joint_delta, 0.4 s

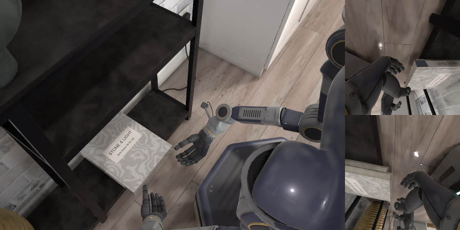R joints 13 -4 -21 62 60 -49 91, 391 9 175, 45 89 -7, -17 0 -99, 55, tips 15 12 124, 21 82 126, 4 82 125, -12 83 122, -27 85 109. L joints 18 -7 15 66 54 -67 79, 389 204 175, 70 -71 -12, 17 0 99, 55, tips 15 -12 124, 21 -82 126, 4 -82 125, -12 -82 122, -27 -85 109. Torso joints 123. Camera 131 413 1189, 32 -44 -84, -81 -59 0

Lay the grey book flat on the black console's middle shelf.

R471561468369631607411500t500500500i500500500m500500500r500500500l500501500 L497532477387584621432500t500500500i500500500m500500500l500499500
